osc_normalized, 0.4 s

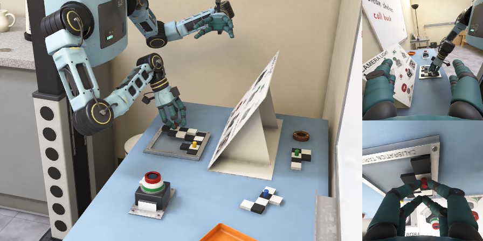R 362 -38 850, 47 -2 -88, 9 100 2, 6, tips 19 -8 130, 19 15 131, -19 4 131, -19 -6 130. L 393 262 1094, 8 -99 -11, -99 -6 -11, 112, tips 19 66 131, 19 -66 131, -19 -66 131, -19 66 131. Base. Camera 820 -1391 1568, -28 85 -44, 95 32 1

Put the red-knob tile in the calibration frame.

[0.001, 0.001, -0.053, 0.000, 0.000, 0.000, 1.00, 0.000, 0.000, 0.000, 0.000, 0.000, 0.000, 0.000, 0.000, 0.000, 0.000, 0.000, 0.000, 0.000, 0.000, 0.000, 0.000, 0.000, 0.000, -1.00, 0.000, 0.000, 0.000, 0.000, 0.000, 0.000, 0.000, 0.000, 0.000, 0.000, 0.000, 0.000, 0.000, 0.000, 0.000]
